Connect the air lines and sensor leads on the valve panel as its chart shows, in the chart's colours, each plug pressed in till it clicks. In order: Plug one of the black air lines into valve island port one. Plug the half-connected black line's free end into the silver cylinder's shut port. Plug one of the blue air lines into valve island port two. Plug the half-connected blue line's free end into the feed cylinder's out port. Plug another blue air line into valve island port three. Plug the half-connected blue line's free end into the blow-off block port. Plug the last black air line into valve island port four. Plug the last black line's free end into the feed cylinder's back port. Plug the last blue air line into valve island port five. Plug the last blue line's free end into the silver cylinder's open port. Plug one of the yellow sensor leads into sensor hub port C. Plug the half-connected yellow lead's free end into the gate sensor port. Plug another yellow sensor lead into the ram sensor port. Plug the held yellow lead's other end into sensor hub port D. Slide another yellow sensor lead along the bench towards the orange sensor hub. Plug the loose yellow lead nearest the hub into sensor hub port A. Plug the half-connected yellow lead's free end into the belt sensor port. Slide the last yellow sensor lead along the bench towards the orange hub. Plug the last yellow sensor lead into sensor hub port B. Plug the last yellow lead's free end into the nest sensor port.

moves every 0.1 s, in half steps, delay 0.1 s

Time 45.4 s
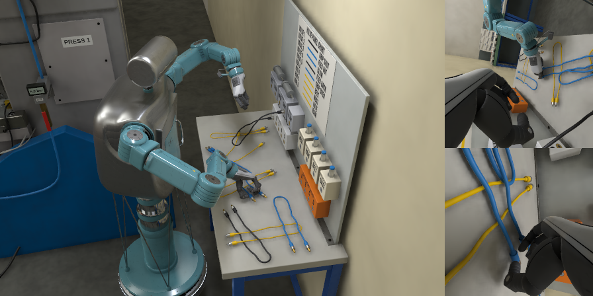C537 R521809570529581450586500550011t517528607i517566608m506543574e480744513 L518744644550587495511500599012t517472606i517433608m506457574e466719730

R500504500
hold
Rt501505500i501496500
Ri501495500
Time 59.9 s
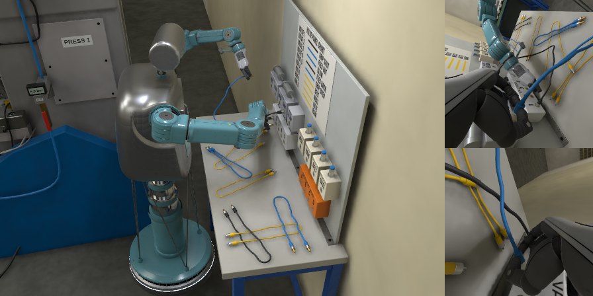C537 R545794677549587510480500598002t519534606i519557607m507546562e514736581 L522749717540591506485500599002t519466606i519443608m507455563e440721766

hold
hold
hold
R506502508500492498500
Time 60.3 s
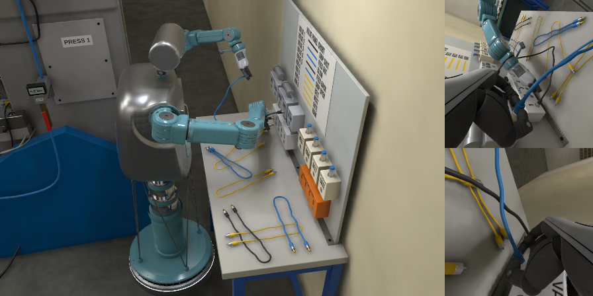C537 R545794677549587510480500598003t519534606i518557607m507546562e514736581 L522749717540591506485500599002t519466606i519443608m507455563e440721766

R509502514500486496500
R512502512500488498500
R512502506
R516500503
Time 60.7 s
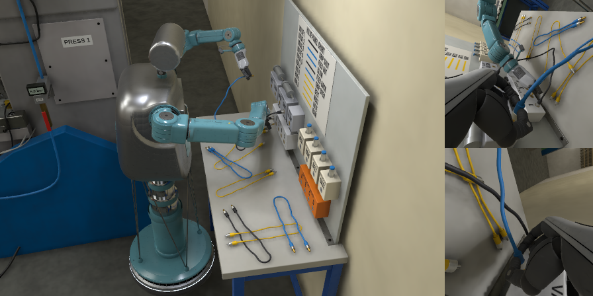C537 R546794680550586513474500597003t519534606i518557607m507546562e514735583 L522749717540591506485500599002t519466606i519443608m507455563e440721766

R516500503
hold
R506500500
Rt500509496i502491495
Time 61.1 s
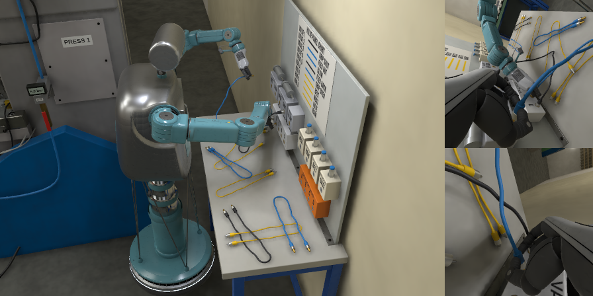C537 R549794680549586513473500596003t519534606i518557607m507546562e514736584 L522749717540591506485500599002t519466606i519443608m507455563e440721766

Rt500511495i502489494
Rt500512494i503488493
R502500498500500498500t500514493i503486491
R504498498502498488500t501516492i504485490
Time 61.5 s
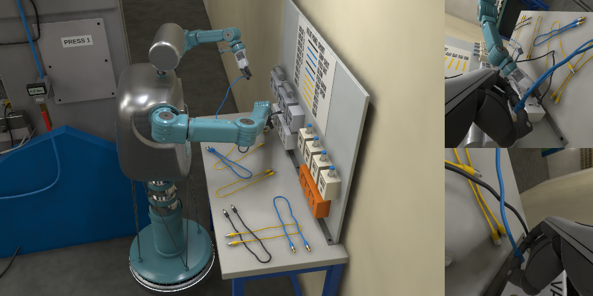C537 R549794680549586514473500596002t519534606i518557607m507546562e514736584 L522749717540591506485500599002t519466606i519443608m507455563e440721766

R506496500507494478500t501516491i504484489
R512496500507494480500
R518498499
R524498497
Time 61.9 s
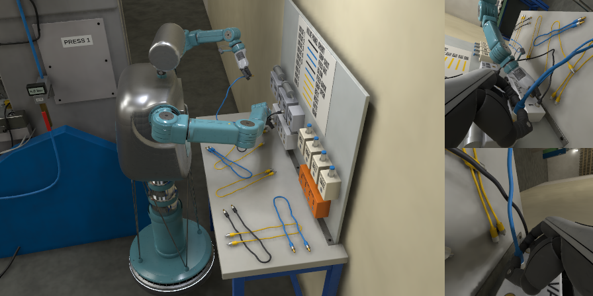C537 R550794681558580518470500596002t520535606i518557607m507546562e514737582 L522749717540591506485500599002t519466606i519443608m507455563e440721766

R530498497e502486508
R530498493
R524498491
R510498492
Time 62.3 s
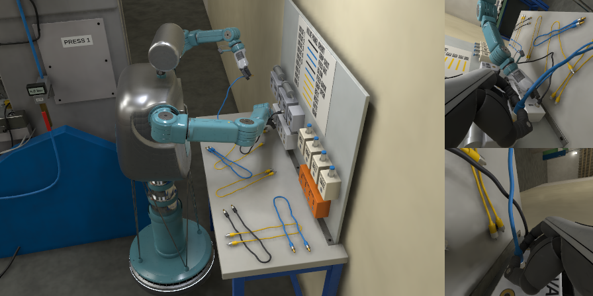C537 R552794681558579519469500595002t521535605i519557607m507546562e514735584 L522749717541591506485500599002t519466606i519443608m507455563e440721766

R496498498
R492498498
R494498498
hold
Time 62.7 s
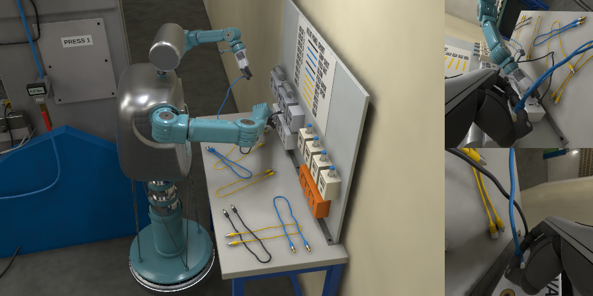C537 R552794681559579518470500595002t520535606i518558607m507546562e514735583 L523749717540591506485500599002t519466606i519443608m507455563e440721766

hold
hold
R498498500t499509496i502489494 L521512485500502498500
R496496500t500502499i501498499 L541526472500506494500
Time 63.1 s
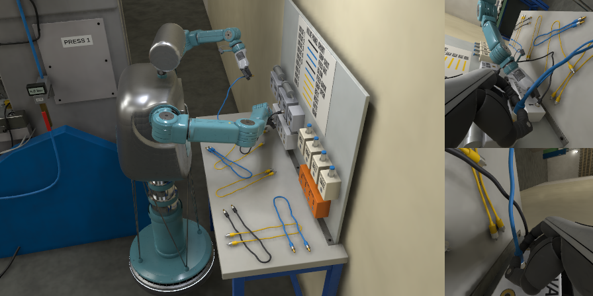C537 R552794681559579518470500596002t520535606i518558607m507546562e514735583 L523749717541591506485500599002t519466606i519443608m507455563e440721766

R478476495t500499500i500501500 L555534466500508494500
R458452490t501499500i500502500 L559534474500506494500
R444424488t501498499 L557528486t500492497i501509495
R447410484t499494501i499507500m500499504 L550524498t500490496i501511494e541502483
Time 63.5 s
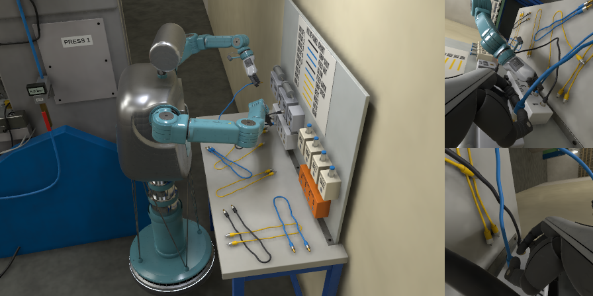C537 R546787679559579518470500596004t520534606i518559608m507546562e515734580 L534756711544590504489500599002t519466606i519443608m507455563e449724763

R457400484500502502500t498495501m500499506 L532514503t500491496i501510494e522498491
R464396487498504504500m500500506 Lt500490495
R474392491498506506500t498499500m500500506e500426494 Lt501493497i502508495m500500499
R480392489498510508500m500499505
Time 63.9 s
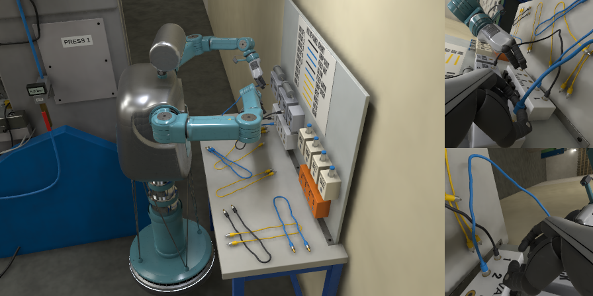C537 R537766676558580517472500596012t519528607i518565608m507545568e516723574 L540759711545589504489500599002t519466606i518443608m507455563e455725761

R475404469498512512500m500499504
R462424445498512512500m500499503 Lt500493497
R453448424498510510500
R447470414498510510500
